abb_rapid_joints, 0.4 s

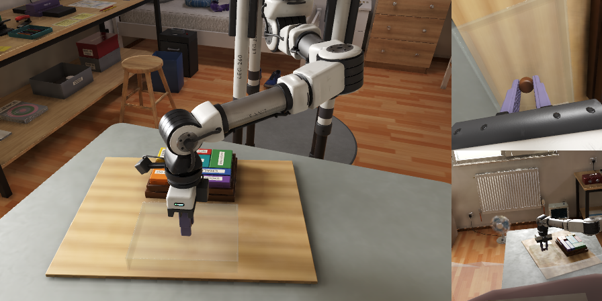R joints -29 95 99 82 83 82 29, 817 -115 58, 0 -1 -100, -99 -17 0, 23. Torso joints 599. Base. Camera 1329 92 613, -80 -20 -56, -24 97 1
MoveAbsJ [-29.4,95.3,98.8,82.2,83.2,81.8,28.5], vmax, fine, tool0;
g_MoveTo 22.9;
Set_torso [599.5];
Set_base [0.0,0.0,0.0];

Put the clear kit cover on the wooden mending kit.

MoveAbsJ [-31.0,99.1,95.8,86.4,80.3,84.7,26.3], vmax, fine, tool0;
g_MoveTo 11.9;
